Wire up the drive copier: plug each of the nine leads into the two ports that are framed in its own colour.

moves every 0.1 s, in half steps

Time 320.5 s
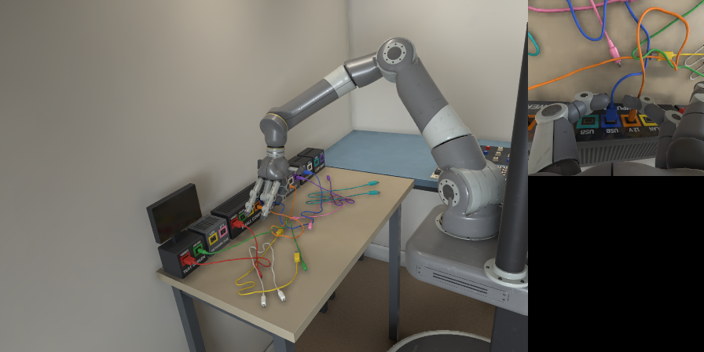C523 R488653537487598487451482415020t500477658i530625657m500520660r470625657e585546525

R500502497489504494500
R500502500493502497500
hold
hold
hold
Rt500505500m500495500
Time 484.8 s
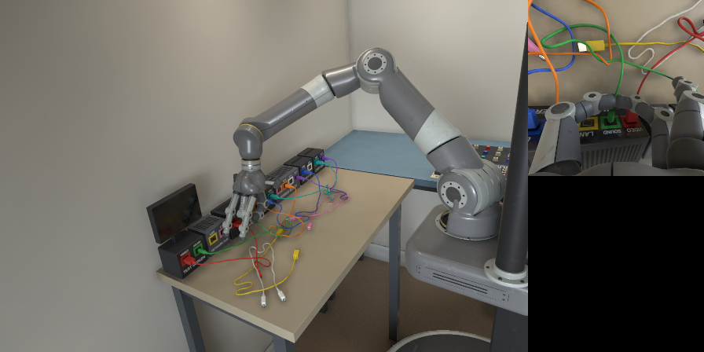C523 R470653513489598482449479417000t500489657i530600674m500506659r470599675e569550522

R495498506
R494498508r500498501
R491500508i500497501r500498501
R490500510
R490500510
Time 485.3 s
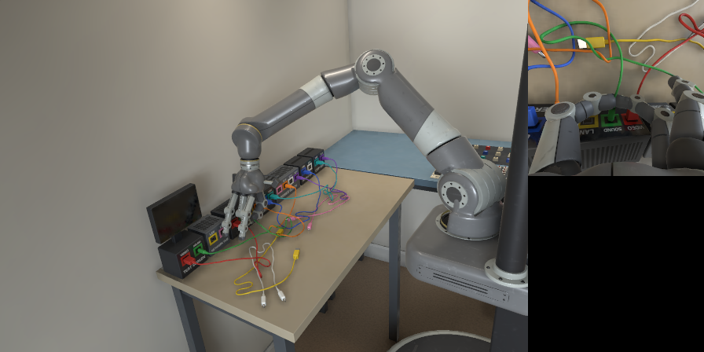C523 R469653514490598482449479417000t500489657i530595676m500506659r470595676e569551522

R491498508
R491498505
hold
R491496508
R492496509
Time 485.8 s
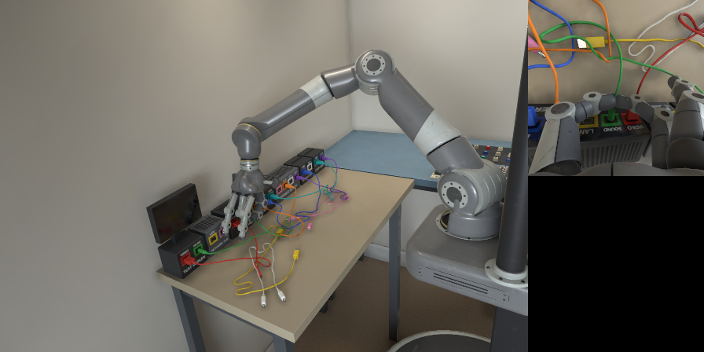C523 R469653514489598482448479417000t500489657i530594676m500506659r470595676e568551522

R494500511
hold
R492502509
R489500507
R489498507
R491496508
R492496509
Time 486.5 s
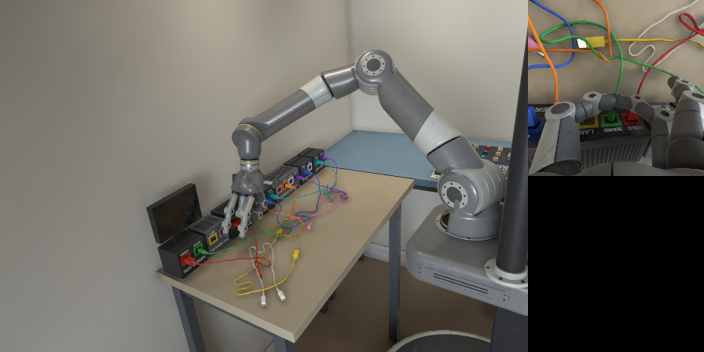C523 R469653514489598482448479417000t500489657i530594676m500506659r470595676e568551522

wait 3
R491498508
hold
hold
R496498505t500512492i500503499m500481486r500503499
R500498500t500504496i500513493m500493493r500514492
R500498500t500494500i500519489m500508499r500523486
R499496502t500490501i500522486m500513501r500520487
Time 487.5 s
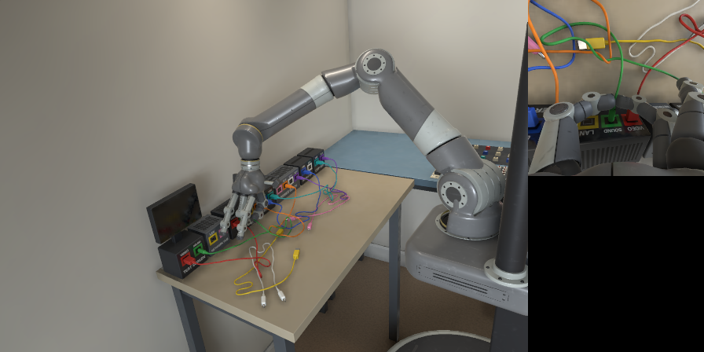C523 R469653514489598482449479417001t500485657i530609668m500510659r470612667e569550522

R500484500t500490501i500519487m500513501r500517488
R505474494t500493500i500511492m500508501
R514468488505500497500t500497500i500505495m500502500
R525466482511500493500t500500501
R534468474516500490500t500501500i500501499m500499500e514462460
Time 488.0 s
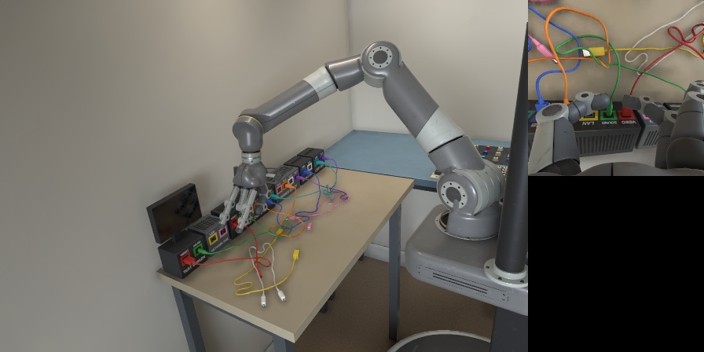C523 R473645511492599488448486416018t500478658i530621660m500519660r470624657e571545517

R542472470520500488500t500501500i500505496
R537480473517500488500i500505496
R526486480513500490500i500502498
R512492492
Ri500501499
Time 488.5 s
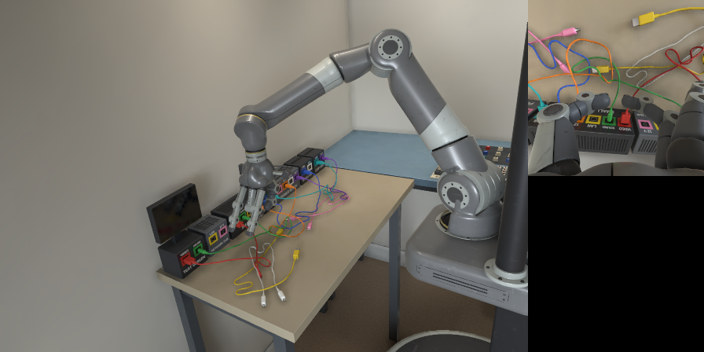C523 R480641506500600500448500415017t500479658i530622659m500519660r470624657e573538507

hold
Ri500503497
Rt500500501m500500501
Rt500492509m500508508
Rt500473518m500530518
Rt500447520m500548519
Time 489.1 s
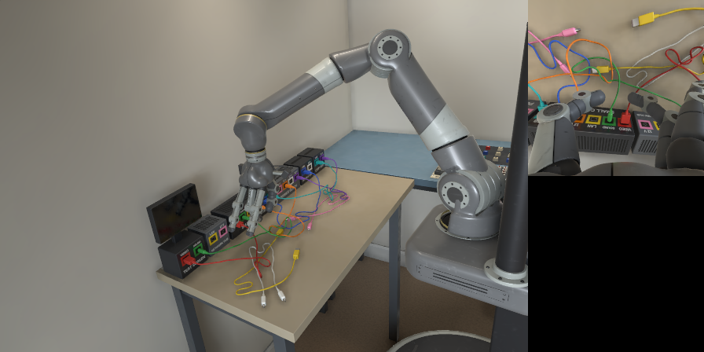C523 R480641506500600500448499415052t500463672i530622659m500538675r470624657e573538507

Rt500444511m500555510
Rt500458501m500540500
Rt500474495m500523496
hold
Rt500494498
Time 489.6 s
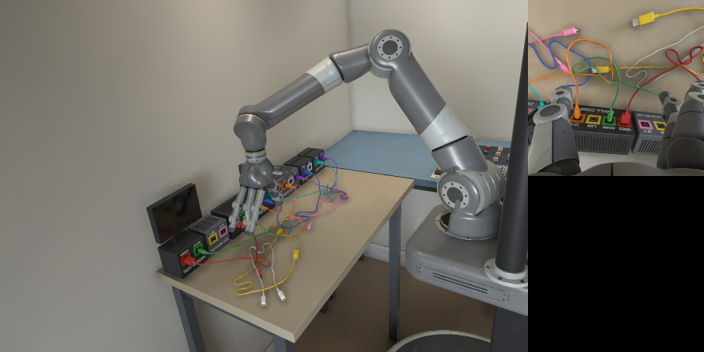C523 R480641506500600500448499415152t500409677i530622659m500589678r470624657e573538507

R501500498t500502499i500503497m500496500
R504500495500502500500t500511499m500488500
R505500494500506500500m500488500
R506500492500508500500t500510499i500503497m500489499
R506502492500508500500t500508500m500489500
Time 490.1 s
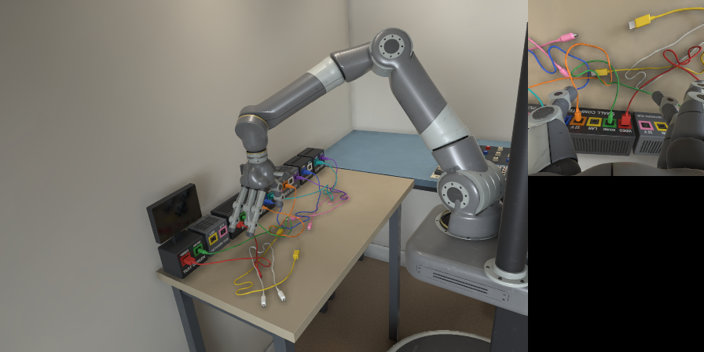C523 R481641504500600500444500417129t500421676i530621660m500574678r470624657e574537506

R506502492500506500500t500507500m500489500
R506500492500506500500t500507500m500488500
R508500491500510500500t500507500m500489500
R507502488500510500500t500508500m500488500
R508502486500512500500t500508500m500488500
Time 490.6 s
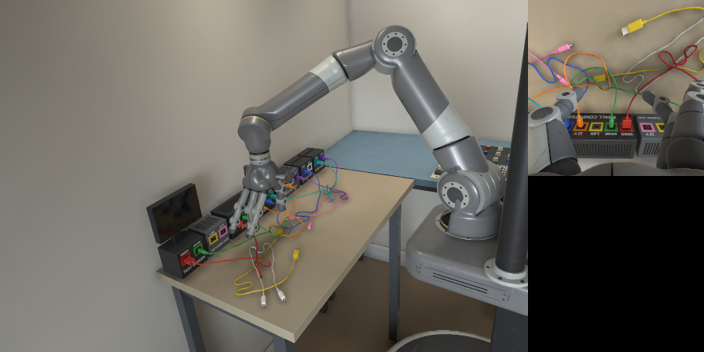C523 R483642502500600500437500422101t500432676i530621660m500556678r470624657e575535504

R510500485500514500500t500509500m500488500
R513502484500514500500t500509500m500488500
R513502484500516500500t500509500m500488500
R511502483500516500500t500510500m500488500
R512502482498514499500t500510500m500488500
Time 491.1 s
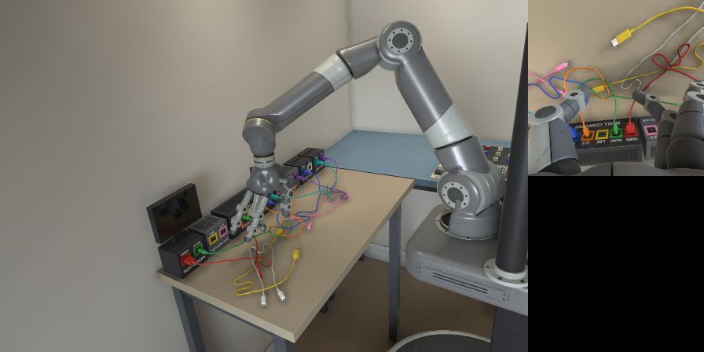C523 R487642497500600500426500433070t500444676i530621660m500537678r470624657e577533501

R513502480500516500500t500509500m500488500
R515502478500520500500t500511500m500488500
R516502477500522500500t500512500m500495500
R516502477500520500500t500512500m500494500
R516502477500520500500t500513500
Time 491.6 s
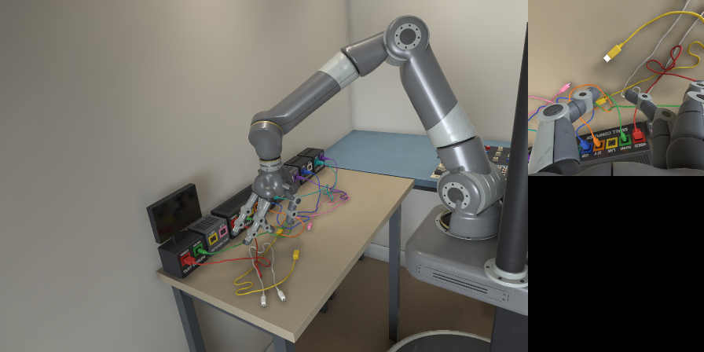C523 R491643491500600500415500448041t500460676i530621660m500525678r470624657e579530496

R516502477498520499500t500513500
R515502478498520499500t500513500
R514502480500518500500t500506498i500503497m500491497r500499501
R513502480500516500500t500504499i500504496m500500499r500501500
R512502482500516500500t500503500i500505496m500502501
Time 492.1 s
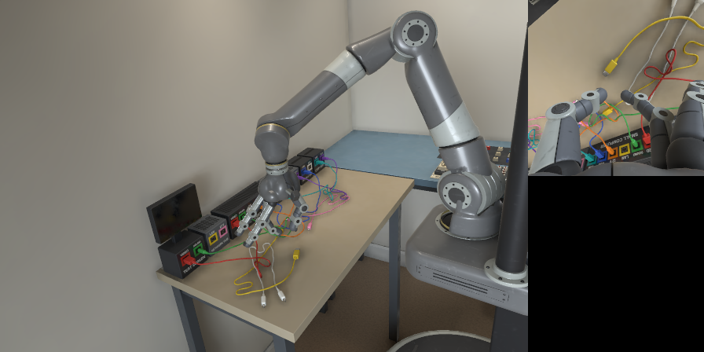C523 R495644485500600500407500465023t500473675i530620661m500519677r470625657e581528491

R513502484500516500500m500504501
R513500484500514500500m500502501
R511500483500514500500i500501499
R511502483500514500500t500501500
R510504488498512499500
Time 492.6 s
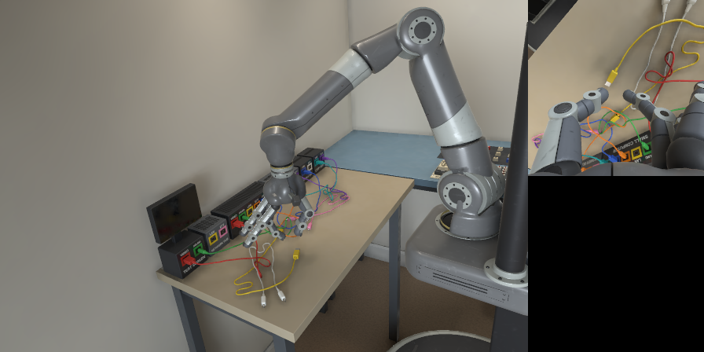C523 R498644480500600500402500478024t500475676i530625657m500522678r470624658e583526487

R509506489498510499500
R508510491500510500500
R506508489500510500500
R506506489500508500500
R506508492500508500500
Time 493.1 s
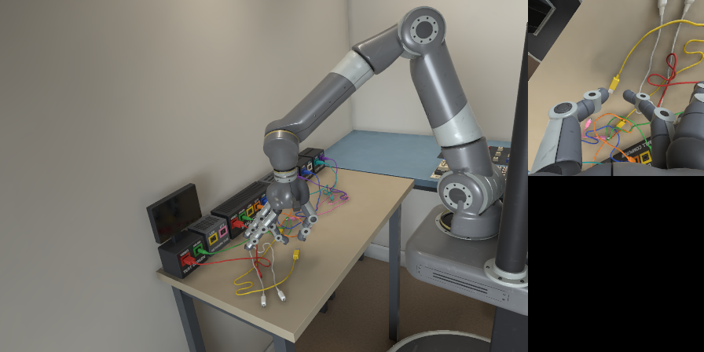C523 R500646478500600500401500487024t500475676i530625657m500522678r470624658e584525485

R506508492500508500500
R505508494
R504508495500502500500
R501508498
R501508498499502502500
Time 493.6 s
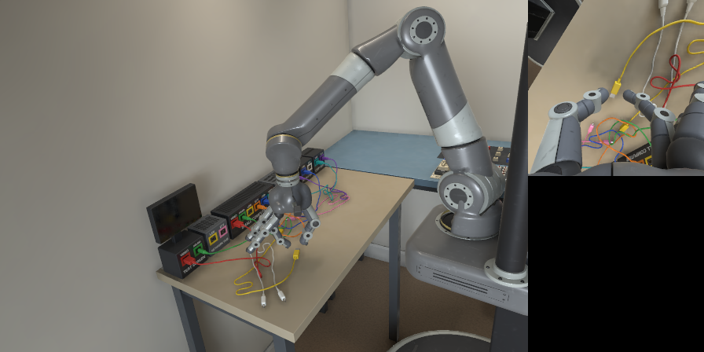C523 R501649476500600500400500491024t500475676i530625657m500522678r470624658e583526485

R501508498
R501506498500502500500
R501508498
hold
hold
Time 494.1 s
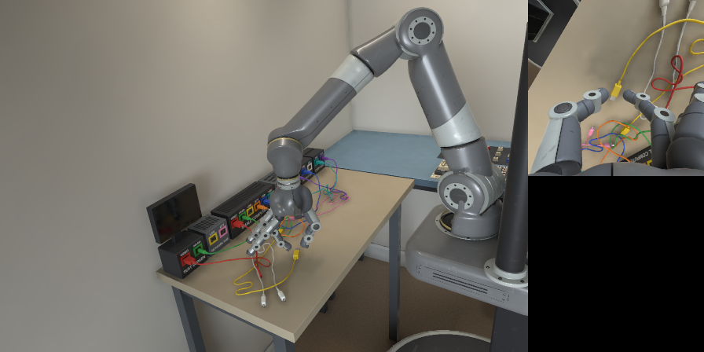C523 R501650476500600500400500492024t500475676i530625657m500522678r470624658e582526485

hold
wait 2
R489496501
R478492502
R466490504e479514519
R462490503
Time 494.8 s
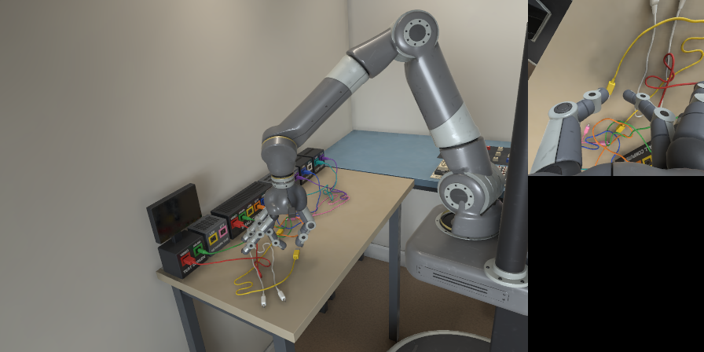C523 R496649476500600500400500492024t500475676i530625657m500522678r470624658e580527488

R466492504
R476492501
R487494500
R497498500
hold
hold
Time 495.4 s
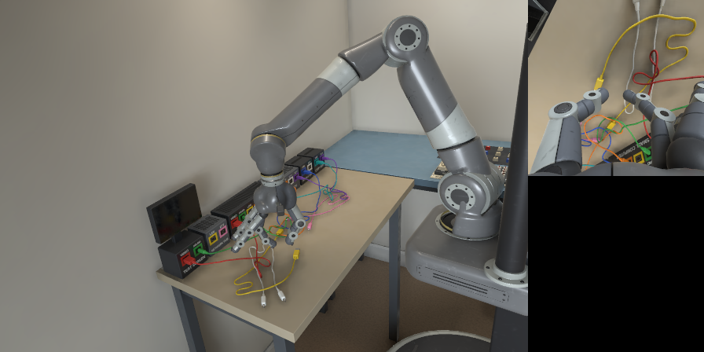C523 R491647477500600500400500492024t500475676i530625657m500522678r470624658e576530490

R500500500
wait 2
R513510500500504500500
R524518499500510500500
R530522498500512500500
R531524499500514500500
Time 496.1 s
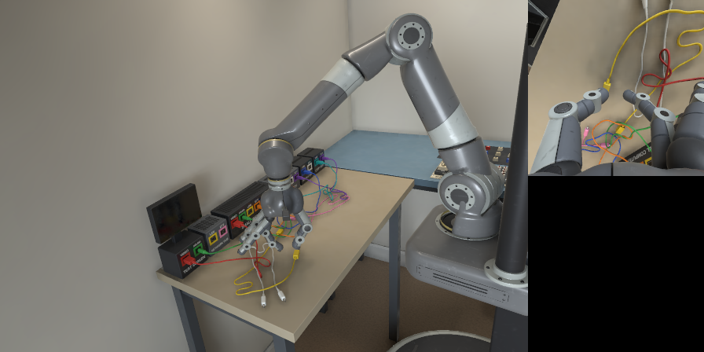C523 R496652477500600500400500500024t500475676i530625657m500522678r470624658e578529489

R528528500500512500500
R521528499500508500500
R511526499500504500500
R504522498
R501514498
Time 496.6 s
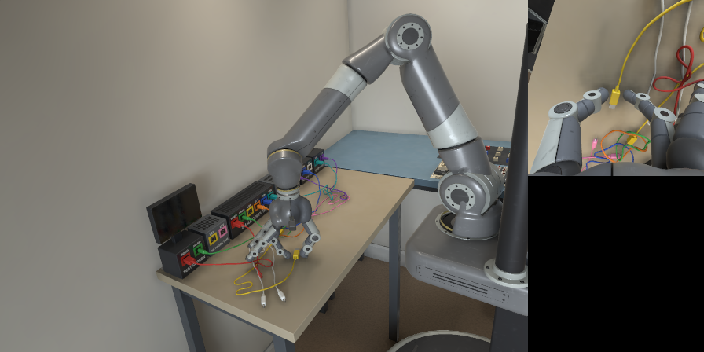C523 R500658476500600500400500505024t500475676i530625657m500522678r470624658e577529489

R500504500
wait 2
Rt500505500m500495500
hold
R499502502t500505500m500495500
Rt500505500m500495500
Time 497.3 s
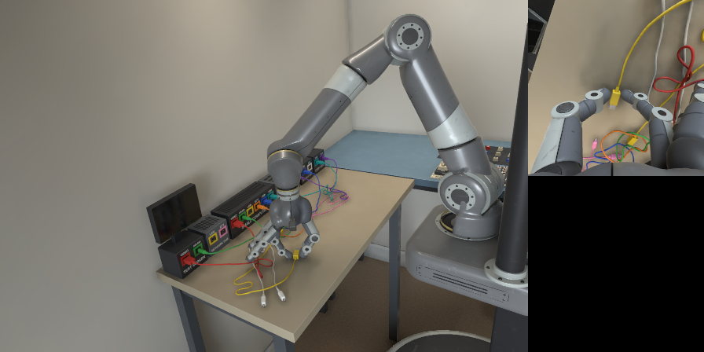C523 R500658476500600500400500505016t500479676i530625657m500518678r470624658e577529489

Rt500505500m500495500
R499500502t500501500m500499500
R500488500t500512495i500497503m500481492r500499501
R500472500t500524489i500494505m500464481r500496504
R496452502500494500500t500532483i500493506m500454470r500492507
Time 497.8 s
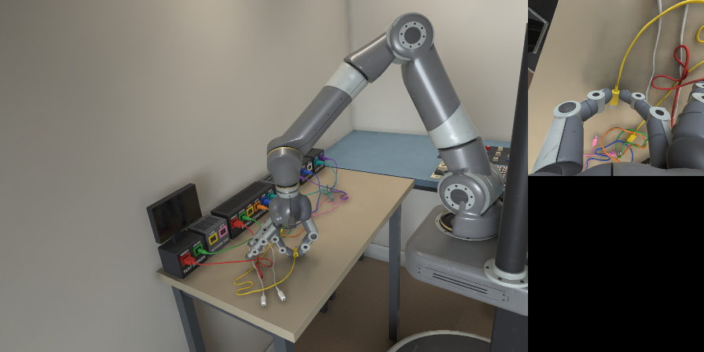C523 R500655476500600500400500505009t500482676i530622659m500514678r470622659e579528487

R490440502500484500500i500492506m500455471r500491507
R483432502500472500500i500492506r500492506
R475430503500464500500i500492506r500492506
R465438505500458500500i500492505r500492505
R455450505501452498500i500492505
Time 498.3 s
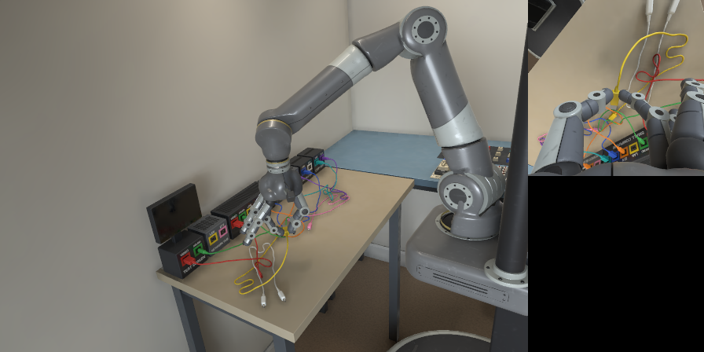C523 R494637477499600500403499477008t500483675i530610668m500514678r470609669e584526485

R443474503500452497500i500492505e455526543
R431498503500452497500i500492505r500495503
R419514504501448498500r500493504
R411522502501444498500
R411524503503446500500
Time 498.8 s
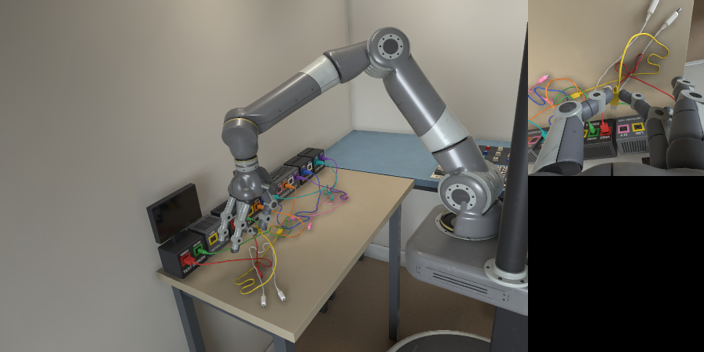C523 R474636478502600500426502432008t500483675i530600675m500514678r470600674e565537497

R415526506503450500500
R427524511503462500500
R439526518502478501500
R457522519502490501500
R473514517
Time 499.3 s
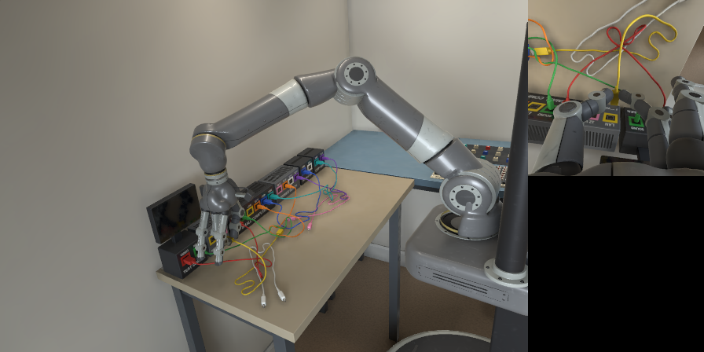C523 R455643482503600503450504413008t500483675i530599675m500514678r470599675e548551499

R488506508500500503500
hold
hold
hold
R500500500
hold
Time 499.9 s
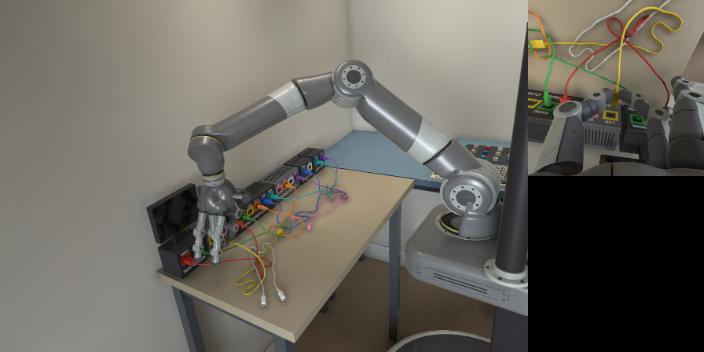C523 R454644483502600503450503413008t500483675i530599675m500514678r470599675e547552499

Ri500509494r500509494
Ri500516490r500517489
Ri500517488r500517488
Ri500516488r500517487
Ri500513489r500512490
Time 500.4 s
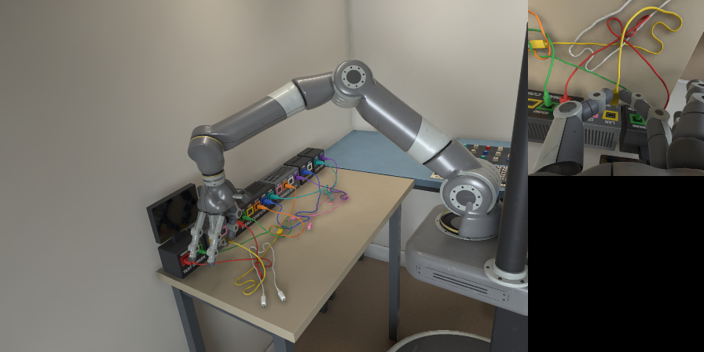C523 R454644483502600503450503413008t500483675i530620661m500514678r470620660e547552499

hold
Rr500504497
hold
hold
hold
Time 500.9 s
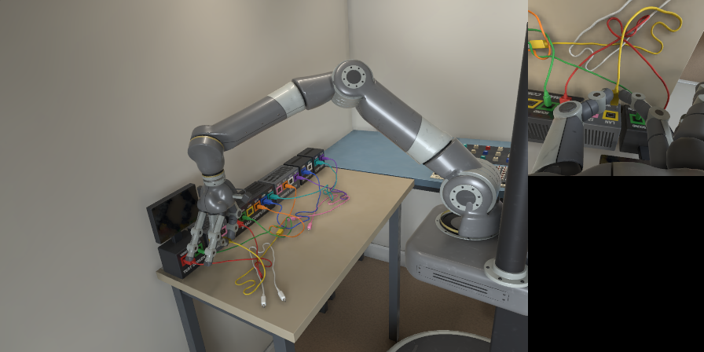C523 R454644483502600503450503413008t500483675i530626655m500514678r470626655e547552499

R492506507
R486512514499498502500
R483514517496498502500
R483512517496498502500
R484510513
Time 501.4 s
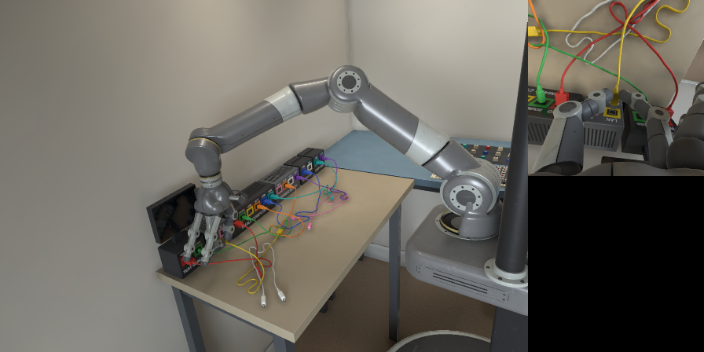C523 R450647487501600501451501413008t500483675i530626655m500514678r470626656e545556501

R486504512
R490500510
R492500507
R495500503
hold
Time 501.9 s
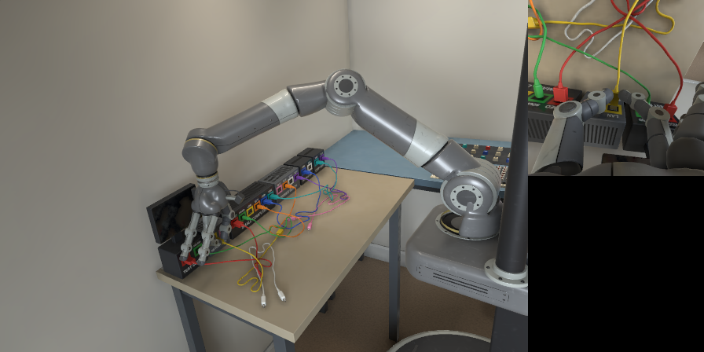C523 R448648488501600500451501413008t500483675i530626655m500514678r470626656e543558501

hold
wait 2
R495500503
R492500507
R492500507
R491502505
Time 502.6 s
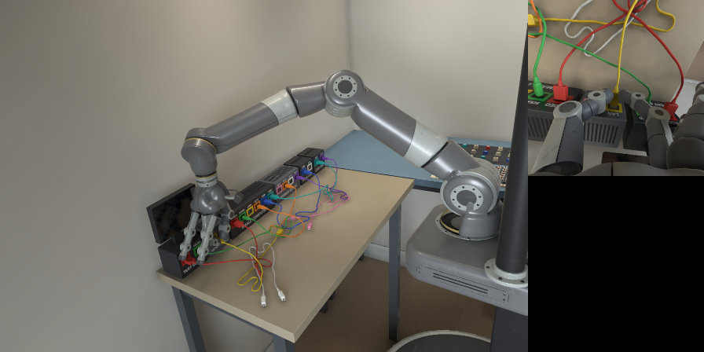C523 R447647489501600500451501413008t500483675i530626655m500514678r470626656e542558501

R489502507
R489502507
R491502508
hold
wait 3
R496500502t500516493m500475488
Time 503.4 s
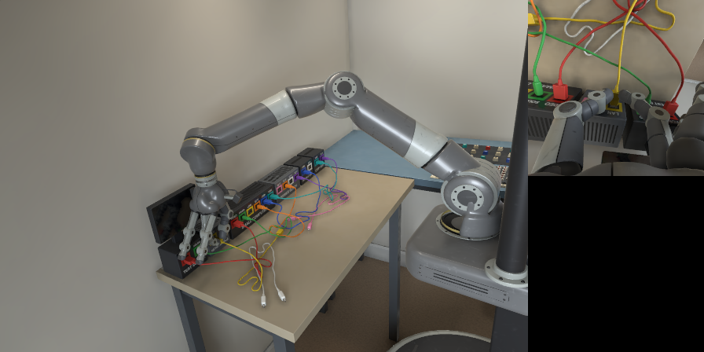C523 R447647489501600500451501413008t500483675i530626655m500514678r470626656e542559501

R500498500t500499500m500499500
R501498498t500499500m500501500
R503498500499500502500t500498500m500502500
R508502496493502505500t500497500m500503500e517496524
R515506491485504509500
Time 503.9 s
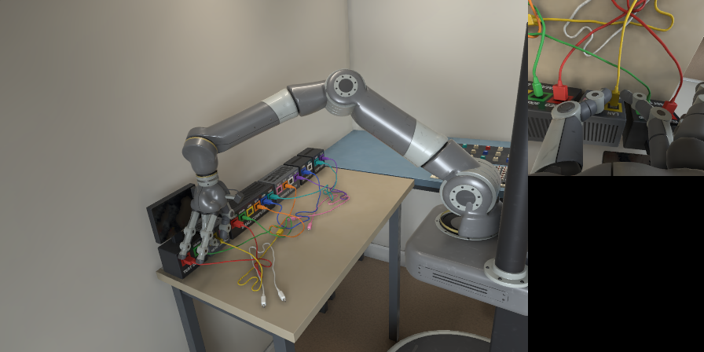C523 R447647488499600499450498413014t500480676i530626655m500517678r470626656e544558503

R518508491482504509500t500497499
R516506490485504509500t500499500m500502500
R509504492491504505500i500499501r500499501
R504502498496502502500m500502500
hold
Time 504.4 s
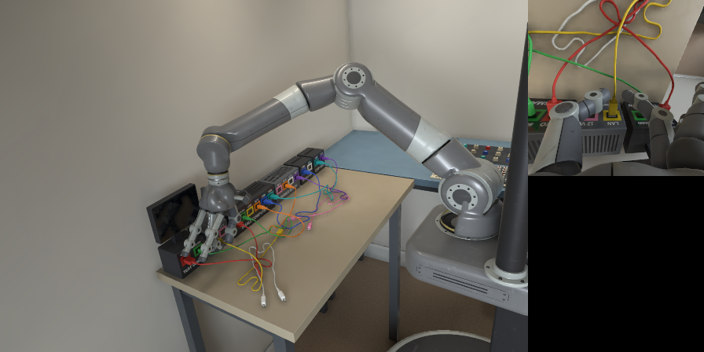C523 R450649486493599488448486416019t500478675i530626656m500520678r470626656e550556509

R500500500t500499500
Rt500503500m500495499
Rt500504500m500494499
Rm500494500
Rt500504500m500495500
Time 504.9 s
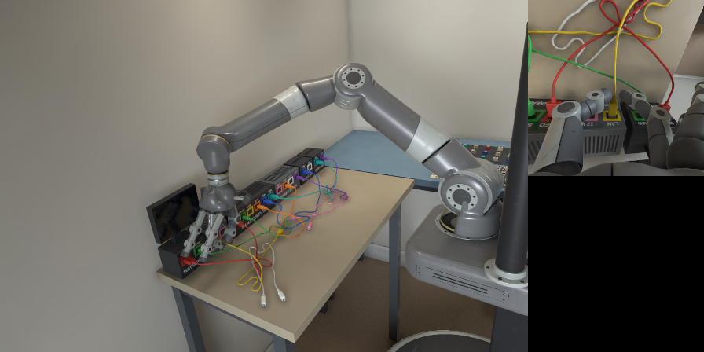C523 R450649486493599488448486416011t500481675i530625656m500515678r470625656e550556509

Rt500504500m500495500
Rt500504500m500495500
Rt500504500m500495500
Rt500504500m500495500
Rt500504500m500495500
Rt500505500m500494500
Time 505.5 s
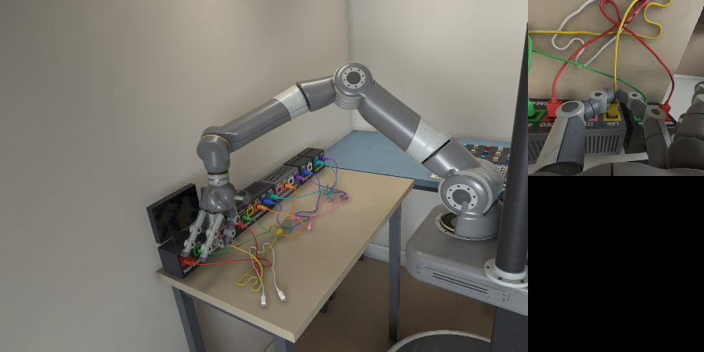C523 R450649486493599488448486416001t500485676i530625656m500509679r470625656e550556509

Rt500506499m500493499
Rt500511496i500497503m500484493r500498502
Rt500521490i500493506m500470483r500494505
Rt500528485i500493506m500460474r500491508
Ri500492506r500492506
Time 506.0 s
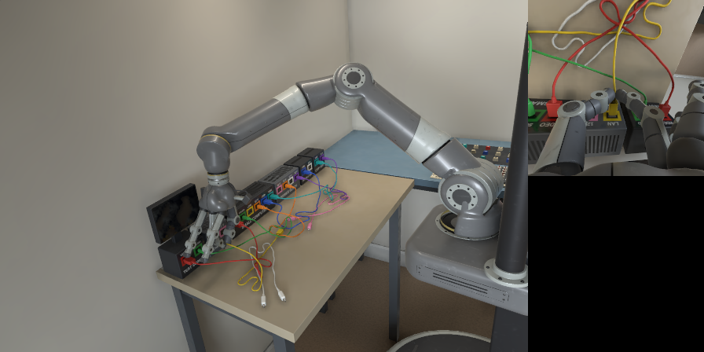C523 R450649486493599488448486416000t500488676i530619662m500505678r470618662e550556509

Ri500492506m500461475r500492506
Rt500524487i500492506m500465477r500492506
Ri500492505r500492505
Ri500492505r500492505
Ri500492505r500494504
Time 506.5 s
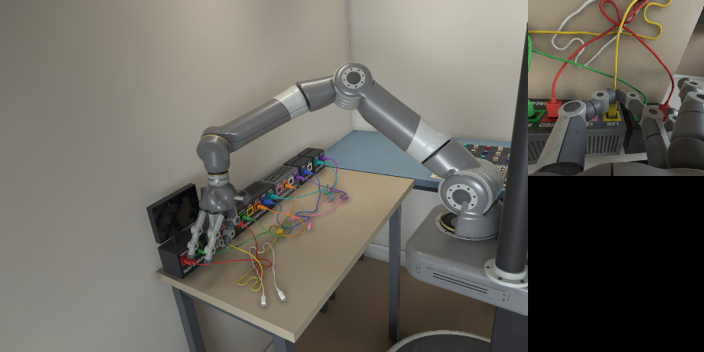C523 R450649486493599488448486416000t500488676i530606670m500505678r470606671e550556509

R496498502i500492505r500493504
R493498502i500492504r500495503
R492500504
R491500508i500496502r500498501
R490500510i500497501
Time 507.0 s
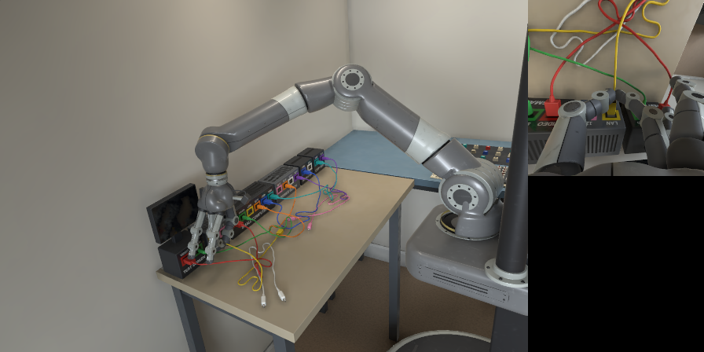C523 R450649486493599487448486416000t500488676i530597675m500505678r470600674e549557509

R487498510i500497501
Rr500499500
R490500510r500499500
R491498508r500498500
R494496508r500497501
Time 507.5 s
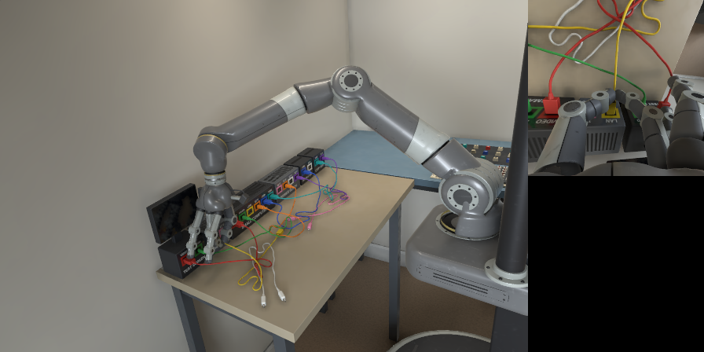C523 R448649486493599487448486416000t500488676i530594676m500505678r470597675e548557509

R495498509r500497501
R496500512
R496502512
R494504511
R492502509
R491498508
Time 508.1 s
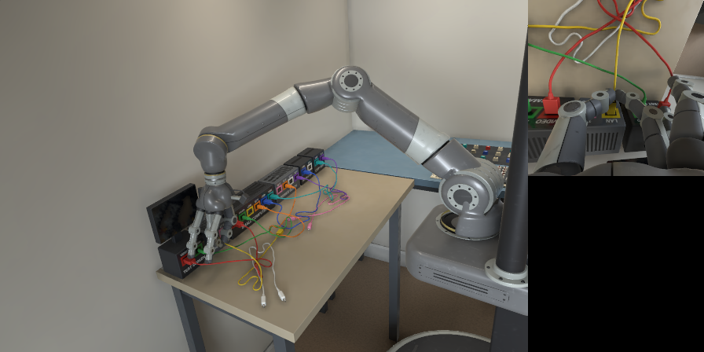C523 R448649486493599487448486416000t500488676i530594676m500505678r470595676e548558509

R492498509
R493498512
R493500512
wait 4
R496500505t500521489i500503499m500468480r500502499
R500498500t500508495i500514493m500486491r500510495
R502498501t500494499i500521488m500508498r500522487
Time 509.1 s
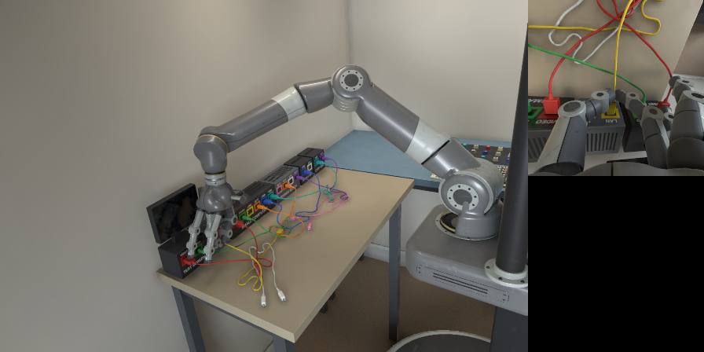C523 R449649486493599488448486416000t500488676i530599674m500506678r470598674e548557509

R500496503t500489500m500515500r500521487
R500484500t500487501i500516489m500516501r500516489
R504474498t500490501i500512491r500511492
R517472504503500497500t500496501m500504501
R530476511503500493500t500500501m500500501
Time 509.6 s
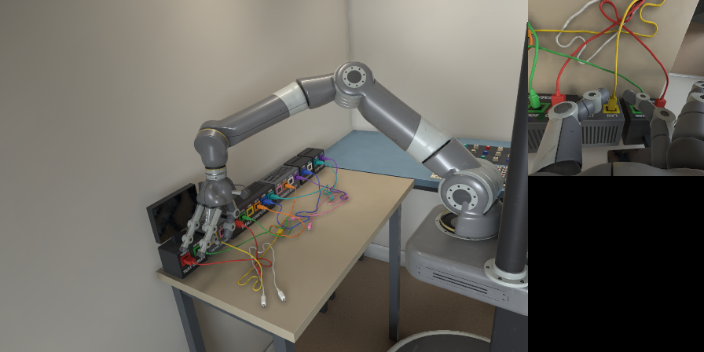C523 R450644487494599489448487416024t500475676i530624658m500522678r470624657e550554508

R544484522507502488500t500502500m500499500
R556492532509502482500i500502498
R573494543512502476500
R588496550514504473500
R596494557515506471500e525478494
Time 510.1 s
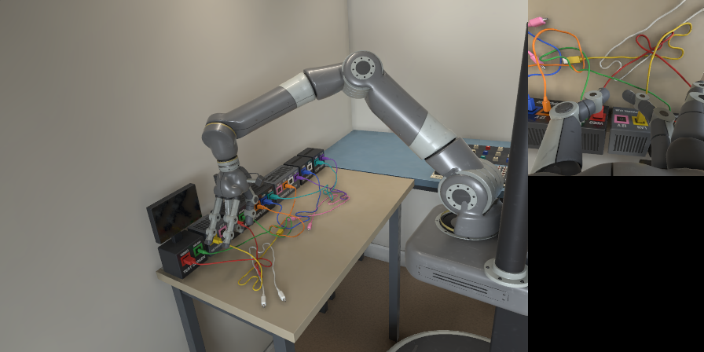C523 R468641497511599498445504416021t500477676i530623659m500521678r470624658e556548505

R599494559515506469500e521482496
R599496556515508469500e518482491
R597494555515508469500i500503497e516484490
R588494550513508472500e511488493
R574498545512508476500e508492496
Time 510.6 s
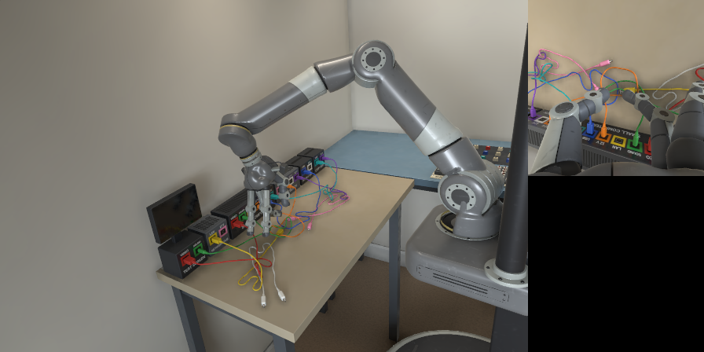C523 R495640512537592509444530423021t500477676i530623659m500521678r470624658e563542504

R558500534511506480500
R541504525507504485500
R522516515505502491500
R511526506
R504528501500500497500
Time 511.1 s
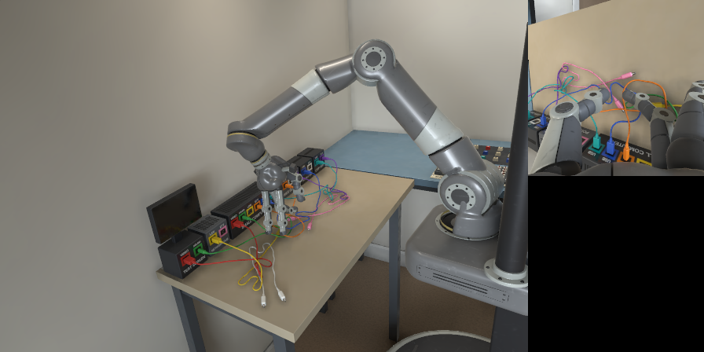C523 R506643518547587513445540426021t500477676i530622659m500521678r470624658e563542504

R500526500
R498524499
R501522498
R500514500
R500504500r500501498
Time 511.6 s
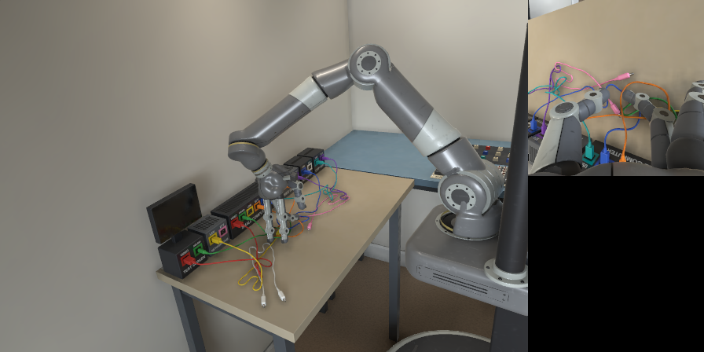C523 R506649518548587512446540426021t500477676i530622659m500521678r470624658e561545506

R507500495
R516500490r500503497
R521500484r500504495
R523498478
R523498475r500503496
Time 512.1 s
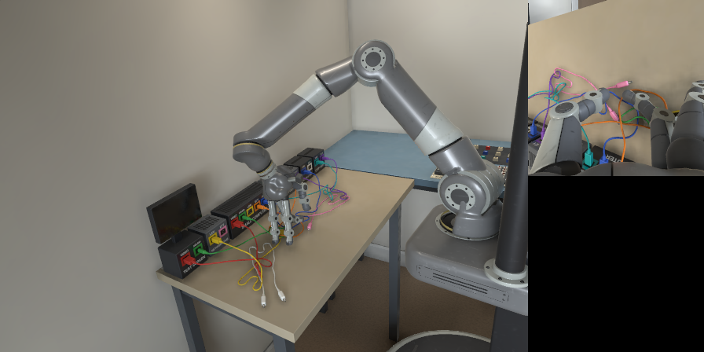C523 R510649514548587512446540426021t500477676i530622659m500521678r470622660e564542504

R521500474r500503497
R520500472
R518500471
R517500470r500505495
R515500471e509492495
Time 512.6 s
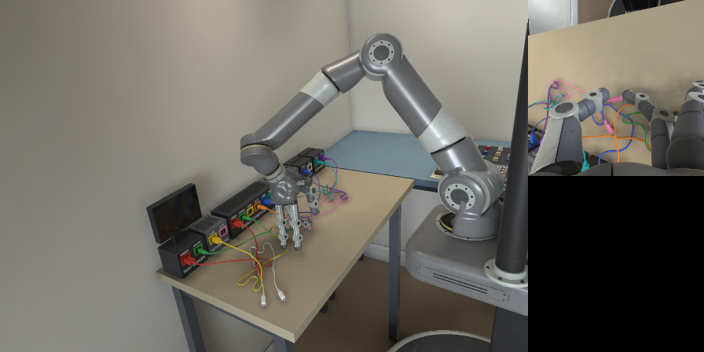C523 R515649507548587513446540426021t500477676i530622659m500521678r470621661e567538501

R517500470r500506494e508492496
R517500470r500507493e508492493
R514500470r500505494
R514498470r500506494
R517498470
